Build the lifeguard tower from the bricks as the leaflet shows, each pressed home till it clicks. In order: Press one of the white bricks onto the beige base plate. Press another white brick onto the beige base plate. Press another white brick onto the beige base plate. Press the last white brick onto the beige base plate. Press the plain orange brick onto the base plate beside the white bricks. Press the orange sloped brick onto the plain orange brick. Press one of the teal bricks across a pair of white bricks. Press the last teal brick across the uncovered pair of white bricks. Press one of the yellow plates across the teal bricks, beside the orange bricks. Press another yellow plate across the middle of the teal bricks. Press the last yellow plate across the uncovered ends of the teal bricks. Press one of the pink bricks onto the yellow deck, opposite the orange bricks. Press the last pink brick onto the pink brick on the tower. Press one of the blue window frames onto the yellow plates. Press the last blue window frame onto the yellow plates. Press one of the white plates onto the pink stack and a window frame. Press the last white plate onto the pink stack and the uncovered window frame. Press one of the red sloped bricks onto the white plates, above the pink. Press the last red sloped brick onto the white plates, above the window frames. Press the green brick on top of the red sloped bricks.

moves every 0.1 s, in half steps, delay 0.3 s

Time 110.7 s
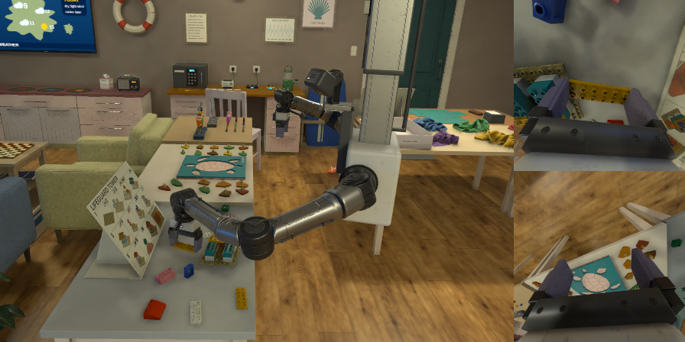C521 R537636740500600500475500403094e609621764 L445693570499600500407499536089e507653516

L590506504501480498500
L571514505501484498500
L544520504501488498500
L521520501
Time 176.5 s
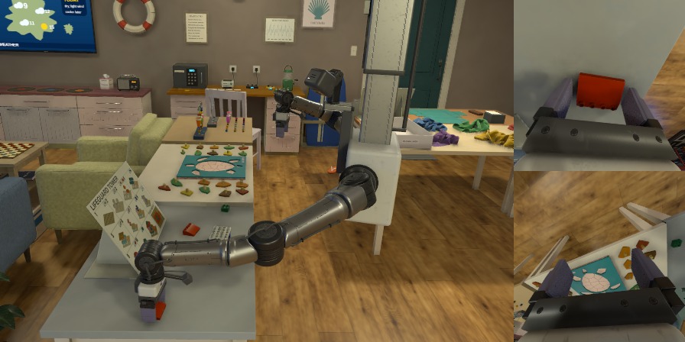C521 R538636740500600500475500403094e609621764 L432704497500600499492499400080e513650504

L500500500500500500460
L500500500500500500460
L500500500500500500460
L500500500500500500490
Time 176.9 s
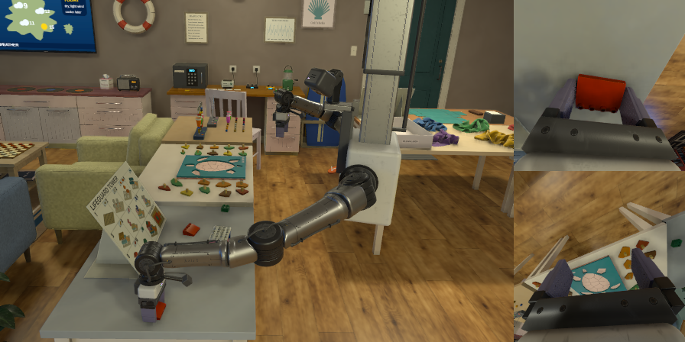C521 R538636740500600500475500403094e609621764 L432705497500600499492499400066e513650505

L500500500500500500490
L500500500500500500490
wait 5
L505486508500506500500e503488486
L512472519500514500500
L525460542500528500500
L540460564501542498500
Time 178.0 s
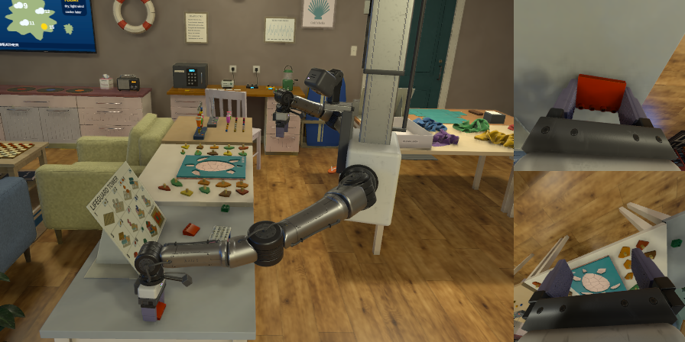C521 R538636740500600500475500403094e609621764 L432705497500600499492499400063e513650505

L551460581501552498500
L555460587501554498500
L556458590503556499500
L555458591503556499500
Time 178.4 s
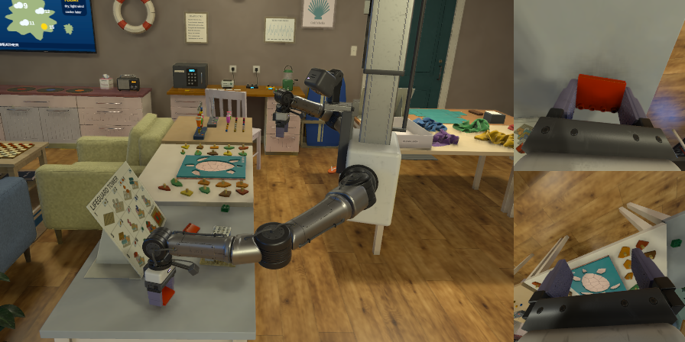C521 R538636739500600500475500403094e609621764 L438697507500600499469499405063e518647497

L555458591501558498500e509484488
L555458591500558500500
L553458591501556498500
L555460591501556498500
